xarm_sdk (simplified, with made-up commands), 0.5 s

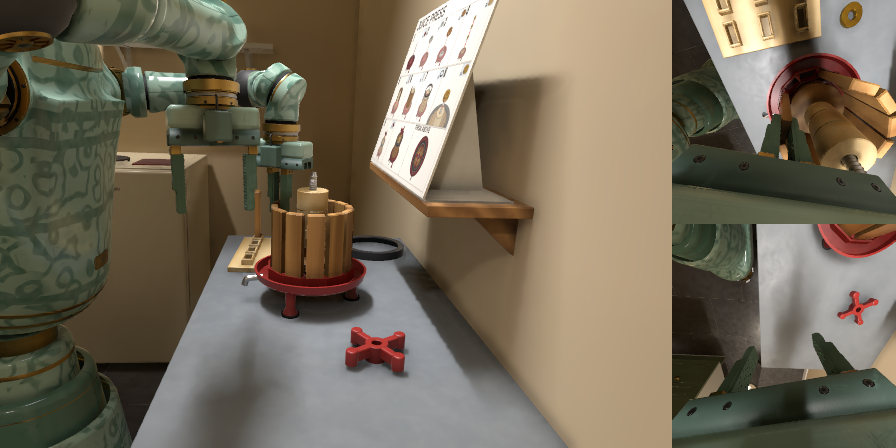R 394 -227 230, 4 -12 -99, 95 30 0, 76. L 472 27 172, 0 -1 -100, 89 -47 0, 11. Base. Camera 486 -851 362, 10 96 -24, 99 -10 4
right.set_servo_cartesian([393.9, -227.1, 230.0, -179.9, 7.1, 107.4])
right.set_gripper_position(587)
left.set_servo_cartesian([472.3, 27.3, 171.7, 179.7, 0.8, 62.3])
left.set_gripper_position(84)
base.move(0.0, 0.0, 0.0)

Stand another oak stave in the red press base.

right.set_servo_cartesian([394.0, -226.8, 230.1, -179.9, 7.1, 107.4])
left.set_servo_cartesian([472.3, 27.9, 167.2, 179.9, 0.1, 62.3])
left.set_gripper_position(0)
base.move(0.1, 0.1, 0.0)
